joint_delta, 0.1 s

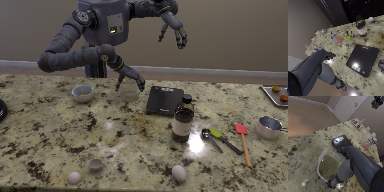R joints 46 62 -34 102 90 -76 -27, 517 -296 52, 0 -1 -100, 57 82 -1, 96, tips 16 -16 121, 21 102 125, 4 99 125, -13 97 122, -27 91 108. L joints 101 -5 -69 67 57 -98 64, 594 -105 249, 0 0 -100, -100 0 0, 96, tips 15 12 123, 21 -106 124, 4 -106 125, -13 -107 122, -28 -104 102. Torso joints 672. Camera 1124 -954 617, -51 65 -56, 77 64 4

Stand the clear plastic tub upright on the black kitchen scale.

R505501503501504495502491t499504501i500494502m500498500r500498500l499503499
